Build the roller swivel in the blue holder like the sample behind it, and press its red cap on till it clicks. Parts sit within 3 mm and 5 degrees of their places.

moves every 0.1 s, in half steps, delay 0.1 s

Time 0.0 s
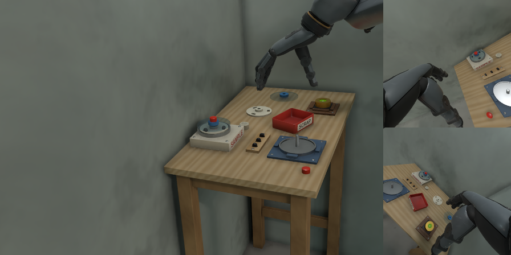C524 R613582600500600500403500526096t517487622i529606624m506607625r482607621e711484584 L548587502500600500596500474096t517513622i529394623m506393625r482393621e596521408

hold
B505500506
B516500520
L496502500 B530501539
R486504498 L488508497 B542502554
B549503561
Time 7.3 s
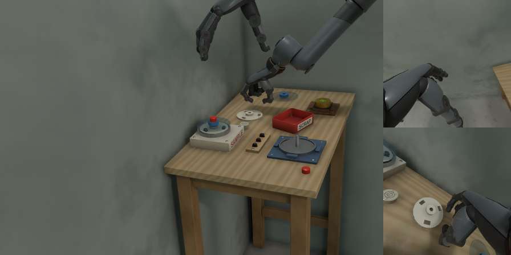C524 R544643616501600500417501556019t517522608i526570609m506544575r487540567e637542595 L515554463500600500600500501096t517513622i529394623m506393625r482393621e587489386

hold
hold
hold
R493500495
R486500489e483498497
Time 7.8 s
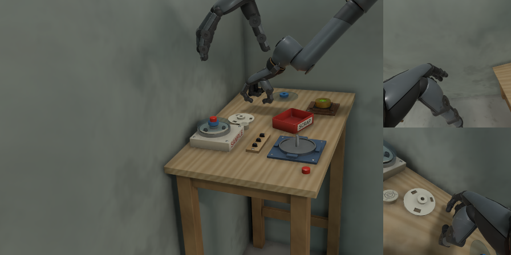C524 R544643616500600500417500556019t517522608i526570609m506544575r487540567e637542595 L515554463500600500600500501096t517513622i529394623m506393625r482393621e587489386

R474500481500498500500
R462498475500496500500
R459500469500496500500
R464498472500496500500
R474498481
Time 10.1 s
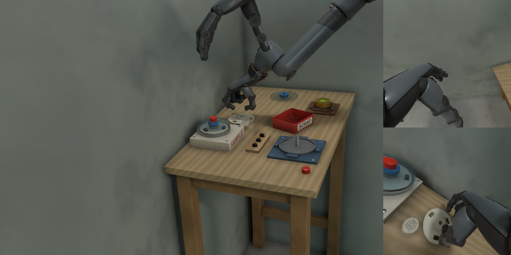C524 R527643603500600500415500552019t517522608i526570609m506544575r487540567e624546587 L515554463500600500600500501096t517513622i529394623m506393625r482393621e587489386

R502532498
R502534500
R500528500
R500520500
R500512500
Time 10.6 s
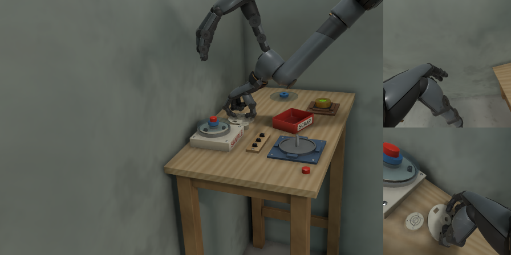C524 R527651603500600500415500552019t517522608i526570609m506544575r487540567e622550582 L515554463500600500600500501096t517513622i529394623m506393625r482393621e587489386

R502506500
hold
hold
R504504499t500503500i500498500
R504502499t500505500i500496500
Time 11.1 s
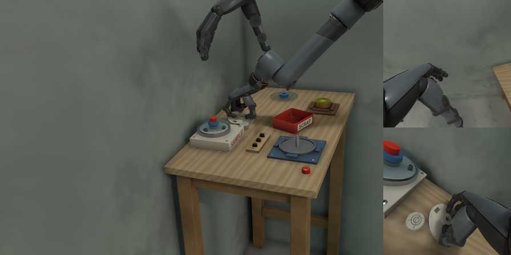C524 R527651603500600500415500552019t517522607i526570609m506544575r487540567e621551581 L515554463500600500600500501096t517513622i529394623m506393625r482393621e587489386

R504502499i500496500 L500500500
Ri500496500
Rt500497500i500500501
Rt500499500i500498500m500500499r500500499
Rt501503499i500496499m500500497r500500497
Rt501506499i500495498
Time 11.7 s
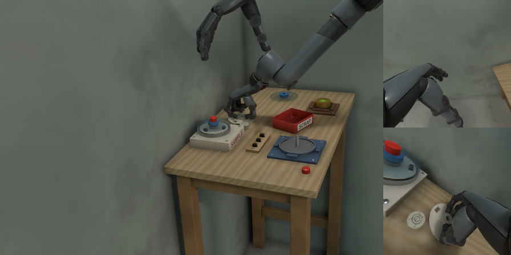C524 R528651602500600500415500552014t517524607i526566609m506544575r487540567e622551581 L515554463500600500600500501096t517513622i529394623m506393625r482393621e587489386

Rm500500497r500500497
Rt501507499i500494498m500500497r500500497
Rm500500497r500500497
Rm500500497r500500497
R500498500i500493497m500500497r500500497
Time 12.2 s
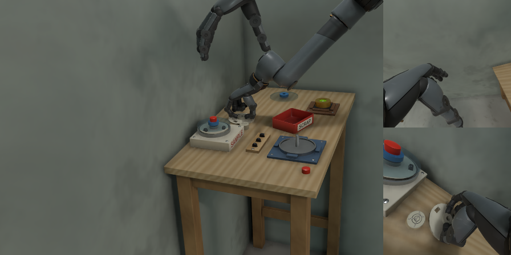C524 R528651602500600500415500552012t517527607i526565608m506544570r487540562e622551581 L515554463500600500600500501096t517513622i529394623m506393625r482393621e587489386

R500486500
R500470500t501506498m500500497r500501498
R501446496e519464543
R508430486500502500500m500500497r500501498
R521436461500504500500
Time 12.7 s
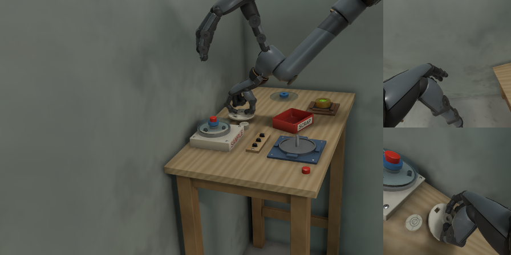C524 R528645602500600500415500553012t517527608i526565608m506544566r487541558e625547587 L515554463500600500600500501096t517513622i529394623m506393625r482393621e587489386

R534450434500506500500
R543474418500506498500i499493498m500501499r500501499
R547492409500504498500e530504506
R549500405500504500500e524512499
R549502407500506500500e521518494
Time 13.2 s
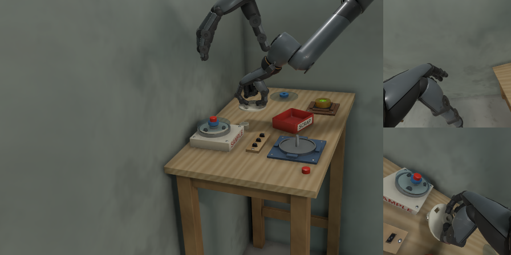C524 R538634585500600500417500556012t517527608i526565609m506545563r486542556e635542594 L515554463500600500600500501096t517513622i529394623m506393625r482393621e587489386

R547502409500506498500e518522488
R547500409500506498500e517526482
R549500407500506500500e516528478
R549502409500506500500e514530477
R546502412e509532474
